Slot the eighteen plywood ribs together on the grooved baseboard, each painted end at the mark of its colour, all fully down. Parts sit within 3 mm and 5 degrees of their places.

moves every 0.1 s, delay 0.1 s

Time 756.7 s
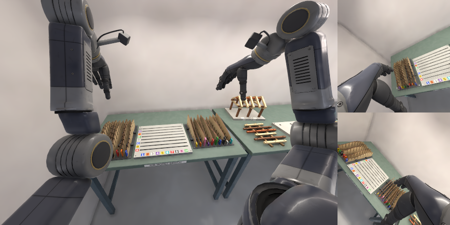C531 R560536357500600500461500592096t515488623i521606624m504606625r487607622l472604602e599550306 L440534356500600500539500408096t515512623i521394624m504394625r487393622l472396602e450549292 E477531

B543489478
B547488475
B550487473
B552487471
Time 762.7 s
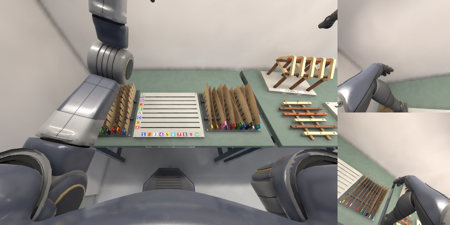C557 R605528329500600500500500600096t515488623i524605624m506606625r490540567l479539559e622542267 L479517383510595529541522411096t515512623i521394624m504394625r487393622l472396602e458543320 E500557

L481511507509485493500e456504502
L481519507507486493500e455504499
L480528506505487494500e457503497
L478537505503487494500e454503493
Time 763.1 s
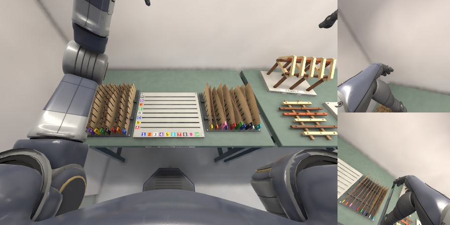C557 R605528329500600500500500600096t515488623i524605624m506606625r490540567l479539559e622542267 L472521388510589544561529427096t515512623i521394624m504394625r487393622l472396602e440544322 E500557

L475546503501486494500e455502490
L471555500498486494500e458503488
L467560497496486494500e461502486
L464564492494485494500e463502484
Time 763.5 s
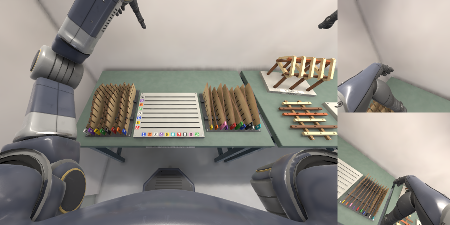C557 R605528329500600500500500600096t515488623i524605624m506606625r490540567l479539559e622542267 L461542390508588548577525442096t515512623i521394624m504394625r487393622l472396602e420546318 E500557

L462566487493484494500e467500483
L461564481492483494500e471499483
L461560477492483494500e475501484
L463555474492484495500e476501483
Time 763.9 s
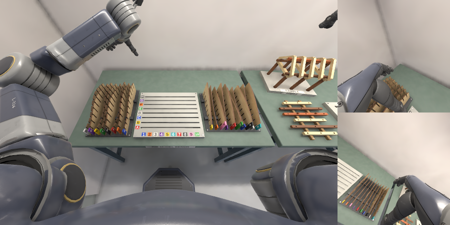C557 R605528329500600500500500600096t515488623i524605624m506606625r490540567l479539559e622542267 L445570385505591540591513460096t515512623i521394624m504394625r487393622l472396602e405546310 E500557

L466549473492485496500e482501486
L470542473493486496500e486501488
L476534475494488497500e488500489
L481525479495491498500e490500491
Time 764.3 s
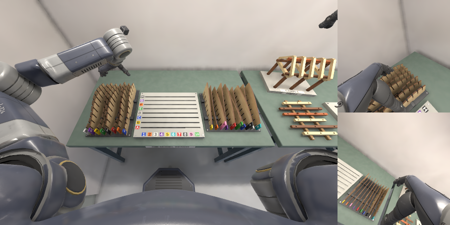C557 R605528329500600500500500600096t515488623i524605624m506606625r490540567l479539559e622542267 L431593373503595531598503482096t515512623i521394624m504394625r487393622l472396602e396547303 E500557

L487516485496494499500e496500496
L493509491e498500498
L497503496499499500500
hold
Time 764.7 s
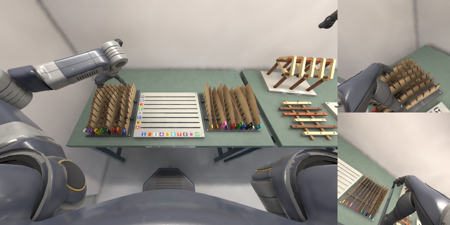C557 R605528329500600500500500600096t515488623i524605624m506606625r490540567l479539559e622542267 L425601367502596526600500491096t515512623i521394624m504394625r487393622l472396602e392547300 E500557

hold
hold
L500499499
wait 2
L499498498
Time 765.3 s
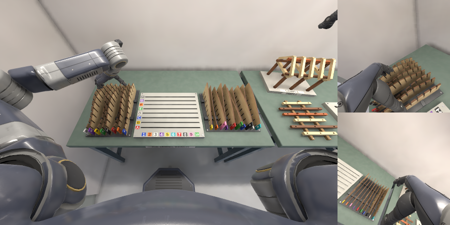C557 R605528329500600500500500600096t515488623i524605624m506606625r490540567l479539559e622542267 L425601366502597526600500491096t515512623i521394624m504394625r487393622l472396602e392547300 E500557

hold
hold
R499501499500499500500t500501500i500499500m500499500 L500500499t500499500i500501500m500501500r500501500
R496508503500495500500t500509501i500488501m500491500e501504498 L500502499t500497501r500503500l500502501
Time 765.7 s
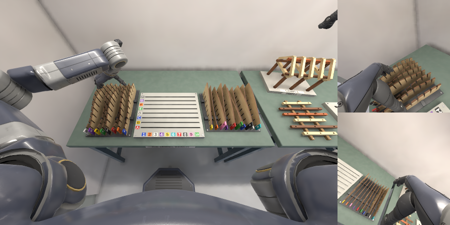C557 R605528329500600500500500600096t515488623i524605624m506606625r490540567l479539559e622542267 L425601366502597526600500491096t515512623i521394624m504394625r487393622l472396602e392547300 E500557

R493516506500490500500t500512501i500485501m500488500e503509493 L500505499t500490503i500505502m500503501r500505500l500504502
R490523509500486500500t500514501i500487500m500488500e504512491 L499506499t500495501i500504501m500501500
R488528511500483500500t500511500i500489500m500488500e504512490 L499506499t500490502i500507502m500502500r500505500l500504502
R487530512500482500500t500511500i500488500m500488500e503512491 L499506499t500500499i500503500m500502499r500503500l500499499
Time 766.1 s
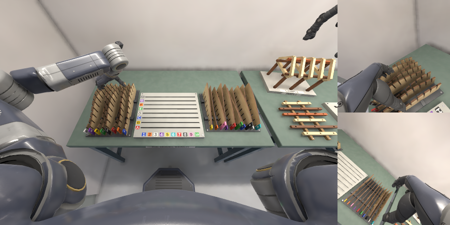C557 R602536333500600499483501599075t515501624i524590625m506594625r490540567l479539559e623545265 L425604366502597526600500491092t515505625i521399626m504396626r488398622l472399604e392548300 E500557

R488531512500482500500t500513500i500487500m500488500e501515500 L500506499t500498500i500504500m500504500r500505500l500502501
R488530513501481500500t500513500i500488500m500488500e499520509 L500505499t500500499i500502499m500505500r500504500l500503502
R487530513501481501500t500511500i500488500m500488500e498522511 L499505499t500497499i500503499m500505500r500505500l500506503
R487530512500482501500t500510500i500488500m500488500 L499506499i500504500m500505500r500504500
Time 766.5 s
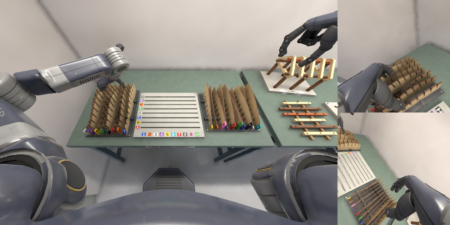C557 R597550339500600500456501590045t515516624i524574625m506578625r490540567l479539559e624551264 L425606366502597526600500491084t515502625i521404626m504401625r488404622l472402606e393549300 E500557

R488530512500482500500t500509500i500490500m500488500 L499505498t500496500i500505500m500505500r500505500l501502501
R488530513501482500500t500510500m500493500 L499505498t500496500i500505500m500505500r500504500l501503501
R488530512500482500500t500505500m500495500 L499506498t500494500i500505500m500505500r500505500l501505502
R487530512500482500500t500504500m500496500 L500506499i500504500m500505500r500504500l500502501
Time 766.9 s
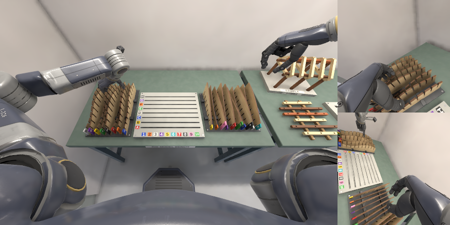C557 R592563345500600500433500575022t515527625i524563625m506566625r490540567l479539559e622560270 L425608366502597526600500491074t515497624i521410625m504407625r488409621l473407608e392550300 E500557

R487530512500482500500t500501500i500498500m500499500e492513515 L500505499t500495500i500505500m500505500r500505500l500506501
R488530513500482500500t500507498i499496499m500496498r500500498l500500499 L499505499t500496500m500505500r500504500
R488530512501481500500t500502499i500499499m500498499r500500499l500499500 L499505499t500495500i500505500m500505500r500505500l500506500
R488530512501481500500t500506498i500498499m500496499r500500498l500500499 L499506499t500496500i500504500m500505500r500504500
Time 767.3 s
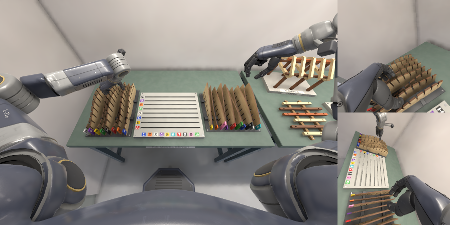C557 R587577351500600499415500553015t515532624i523560625m506562625r490540566l479539559e618567276 L425611366502597526600500491062t515492624i521415625m504413625r488415621l473414609e392552300 E500557

R488530512500482500500t500499501i500501501m500501501r500500501l500500501 L500506499t500495500i500505500m500505500r500505500l500505500
R488530513500482500500t500503500i500499500m501500500r500501499l500500499 L500506499t500496500i500504500m500505500r500504500
R487530513501482499500t501506498i499497499m500498499r500500497l500500497e487504519 L499505499t500496500i500505500m500505500r500505500l500505500
R487529512501482499500t500498500i500502500m500501500r500500501l500500501e487502519 L499505498t500496500i500504500m500505500r500504500
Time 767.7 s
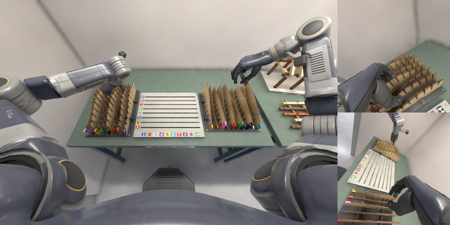C557 R581592358500600500403500524010t515535623i523559625m506561624r491540564l479539558e612572286 L425614366502597526600500491050t515486624i521422625m504420625r488421622l473420609e393554300 E500557

R488529511500482500500m500502501e485502520 L499506498t500496500i500505500m500505500r500505500l500505500
R490524509500485500500t499495502r500500502l500500502 L500506498t500496500i500504500m500505500r500504500
R493517507501489500500 L500506499t500496500i500505500m500505500r500505500l500505500
R496509503501494500500 L500507499t500496500i500504500m500505500r500504500
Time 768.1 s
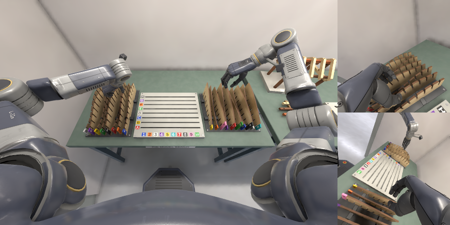C557 R577602362500600500400500503016t515532624i523562625m506562625r491540566l478539560e608573292 L425616366502597526600500491041t515482624i521426625m504425625r488426622l473424609e393555300 E500557

L500506499t500496500i500505500m500505500r500505500l500505500e502501502
L500506498t500496500i500504500m500505500r500504500e501501501
L500507498t500496500i500505500m500505500r500505500l500505500e501503501
L499509499t499496500i500504500m500505500r500504500l500504500e501505501
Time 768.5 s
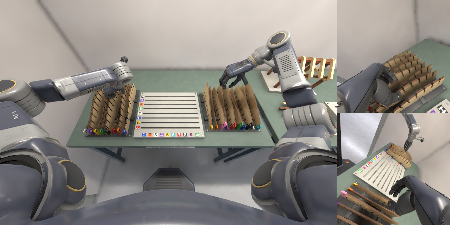C557 R576604363500600500400500500016t515532624i524562625m506563625r491540566l478539559e606574294 L425620366502597526600500491031t516477624i521432625m504431625r488431622l473429609e393556300 E500557

L499510499t499496500i500505500m500505500r500505500l500505500e503507502
L500512499t500496500e503507502
L500514499t500496500e503507502
L500509499t500496500
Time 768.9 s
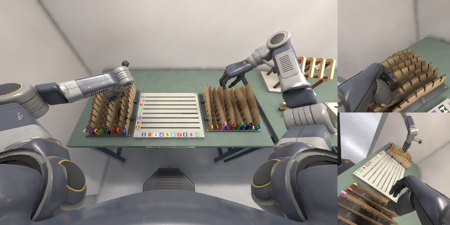C557 R576604363500600500400500500016t515532624i524562625m506563625r491540566l478539559e606573294 L425625366502597526600500491021t515473624i521437625m504437625r488437622l472434609e394559301 E500557

Lt500496499i500503499m500502499
Lt500498500i501500500m500501500
Lt500497500i500502500
Lt501493498i500503499m500501499
Lt500500501i500499500m500499500
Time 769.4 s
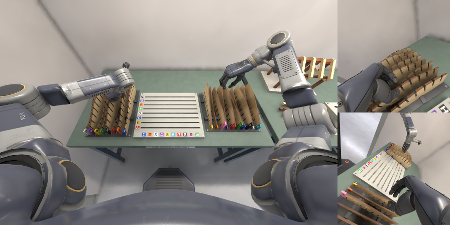C557 R576604363500600500400500500016t515532624i524562625m506563625r491540566l478539559e606574294 L425627366502597526600500491015t515469624i521439625m504438625r488437622l473435609e394560301 E500557

Lt500502500m500499500
Lt499504501
hold
R499499498
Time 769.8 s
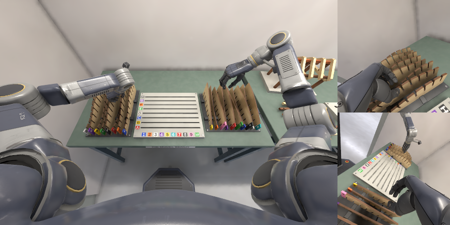C557 R576604363500600500400500500016t515532624i524562625m506563625r491540566l478539559e606574293 L425626366502597526600500491016t515469624i521438625m504437625r488437622l473435609e394560301 E500557

hold
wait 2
L500509498501499500500
L500517497
L500518498
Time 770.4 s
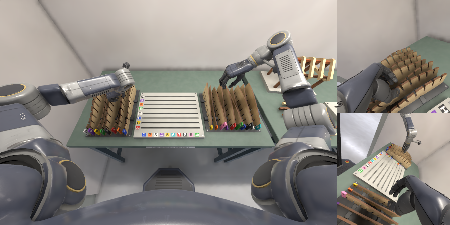C557 R576604363500600500400500500016t515532624i524562625m506563625r491540566l478539559e606574293 L425628366502596526600500492016t515469624i521438625m504437625r488437622l473435609e394561301 E500557

L499515499
L499509498
hold
hold
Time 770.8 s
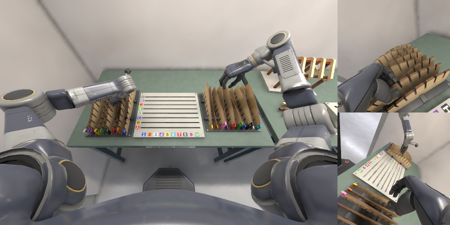C557 R576604363500600500400500500016t515532624i524562625m506563625r491540566l478539559e606574293 L425634365502596526600500492016t515469624i521438625m504437625r488437622l473435609e395565301 E500557

L500499499t500496500i500503500m500503500r500504500l500504500
Lt500495500i500504500m500504500r500505500
Li500504500m500504500r500505500l500505500
Lt500496500i500504500m500504500r500505500l500505500
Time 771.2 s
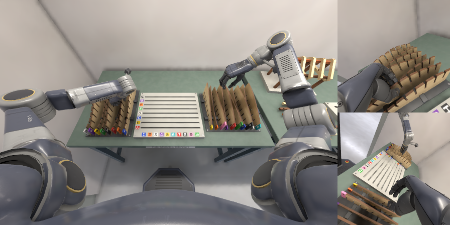C557 R576604363500600500400500500016t515532624i524562625m506563625r491540566l478539559e606574293 L425634365502596527600500492011t515466624i521440625m504440625r488440622l472438609e395565301 E500557

Lt500496500i500504500m500504500r500505500l500505500
Lt500496500i500505500m500504500r500505500l500505500
Lt500501500i499500500m500504500r500505500l500505500
Li500499500m500505500
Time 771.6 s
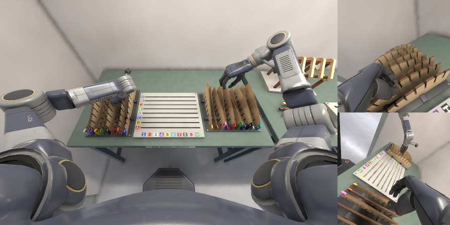C557 R576604363500600500400500500016t515532624i524562625m506563625r491540566l478539559e606574293 L425634365502596527600500492004t515463625i521444626m504444625r488446622l472444609e395565301 E500557

Lt500495499i500503499m499500500r500501500l500503500
Lt501485496i500507498m500500499r500501499
Lt502478492i499511496m500502498r500502499
Lt502478491i499511496m501505497
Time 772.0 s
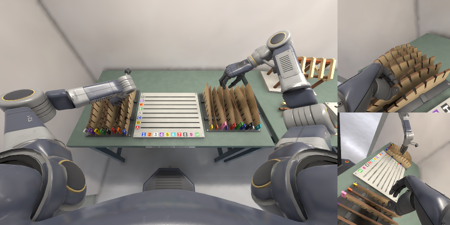C557 R576604363500600500400500500016t515532624i524562625m506563625r491540566l478539559e606574293 L425634365502596527600500492003t515463625i521445625m504445625r488447622l472448609e395565301 E500557

Lt502480492i499512496l500501500
Lm500506497r501504498
hold
Li499512495
hold
L500498499
L500490499e500491502
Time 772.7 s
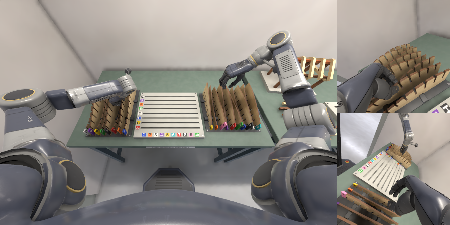C557 R576604363500600500400500500016t515532624i524562625m506563625r491540566l478539559e606574293 L425634365502596527600500492001t515461624i521445626m504446625r488447622l472449609e395565301 E500557

L500478499
L500464499500502502500
L500454499500504504500e496475499
Re498500502 L499448499500504503500e498471499
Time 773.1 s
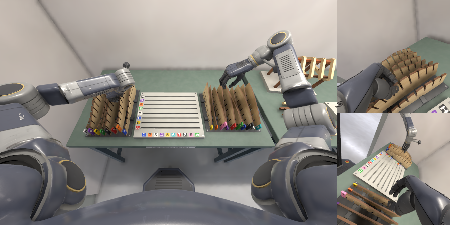C557 R576603363500600500400500500016t515532624i524562625m506563625r491540566l478539559e606573293 L425620365500596527599503489001t515461624i521444626m504446625r488449621l472449609e393556301 E500557

L500445499t501480492i500513495m501504498r500501500e497471497
L504446500500503501500e501472499
L511452500500507501500e503476500
L521470501500513500500e505484502
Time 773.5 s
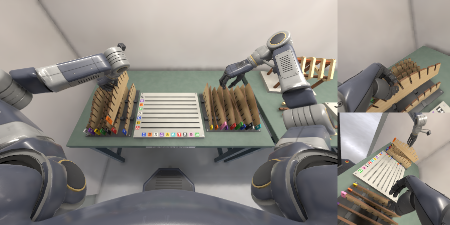C557 R576604363500600500400500500016t515532624i524562625m506563625r491540566l478539559e606574294 L426600366500596527599505484001t515461624i522445626m504446625r488447622l472449609e393547300 E500557

L528488502500517500500i498513495r500503498
L531498503500519500500
L531499503500519500500
L532499502500519500500e508500507
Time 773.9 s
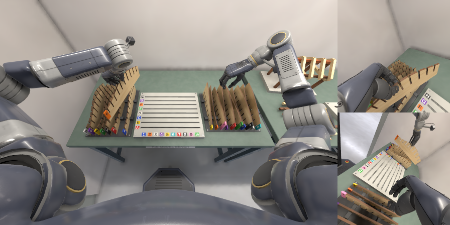C557 R576604363500600500400500500016t515532624i524562625m506563625r491540566l478539559e606574294 L439595367506597525592505460001t515461624i521445626m505446625r487448621l472449609e394543301 E500557

L532499502500519501500e508498507
L531499502500519501500e507498506
L532499502500519500500e507500506
L532499503500519500500e506503506
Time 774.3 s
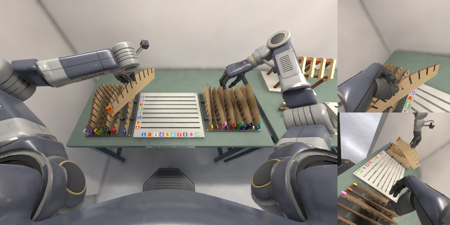C557 R576604363500600500400500500016t515532624i524562625m506563625r491540566l478539559e606574293 L453595368512597522576506436001t515461624i521445626m505446625r487448621l472449609e397542303 E500557

L532499503499519500500e508502507
L531499503499519500500e509501507
L531499502500519500500e507503506
L531499502500519500500e507503506
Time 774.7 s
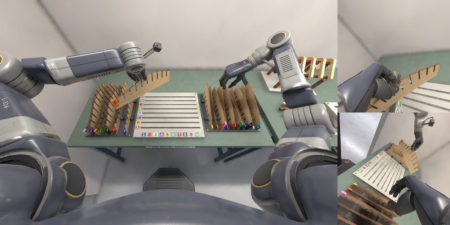C557 R576604363500600500400500500016t515532624i524562625m506563625r491540566l478539559e606574293 L469595370517597516552505414001t515461624i521445626m505446625r487448621l472449609e402543307 E500557

L532498503500519500500e509503507
L532498503500519500500e511504508
L532499502500519500500t500481492i499514494r501501500e511505508
L531499503500519500500e512504508
